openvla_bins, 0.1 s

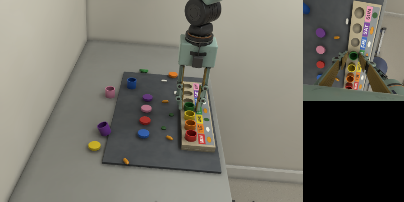R 137 5 1320, -6 84 54, 100 8 -1, 50. Base. Camera 766, 7 -84 -54

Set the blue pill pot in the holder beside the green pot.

128 125 126 128 128 128 72 128 128 128
